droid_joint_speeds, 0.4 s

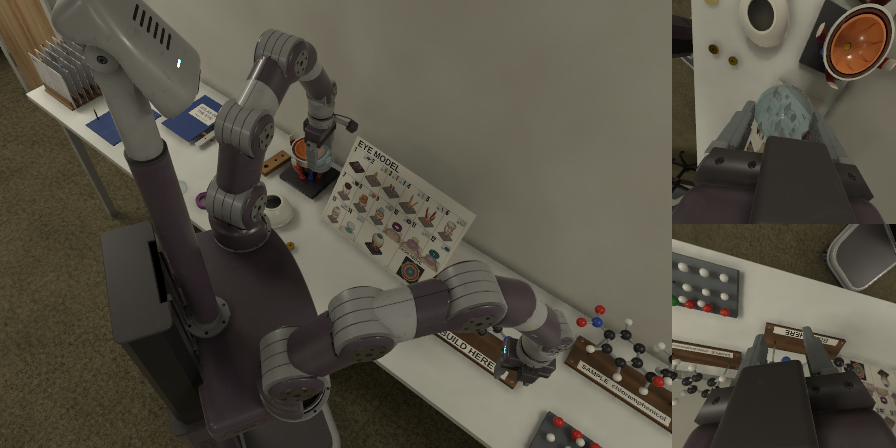R joints 12 43 19 77 1 41 113, 522 -286 231, 1 0 -100, -82 57 0, 52. L joints 43 23 30 93 0 35 88, 345 450 261, -1 -1 -100, 75 66 -2, 79. Torso joints 831. Base. Camera -13 -494 1275, 25 55 -80, 93 -36 4

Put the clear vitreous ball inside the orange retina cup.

[0.00, 0.00, 0.00, 0.00, 0.00, 0.00, 0.00, 0.45, 0.35, 0.65, -0.21, -0.68, -0.01, 0.24, 0.15, 0.27, 0.000, 0.000, 0.000, 0.000]
